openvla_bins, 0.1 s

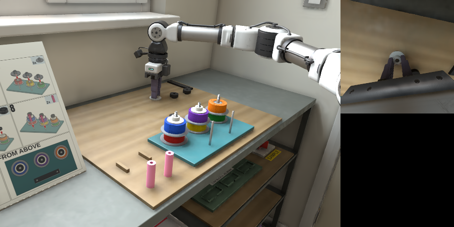R -53 -72 1061, -7 91 41, 33 -37 87, 20. Base. Camera 404, 7 -91 -41

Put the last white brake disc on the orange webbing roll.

132 124 123 128 128 128 28 128 128 128
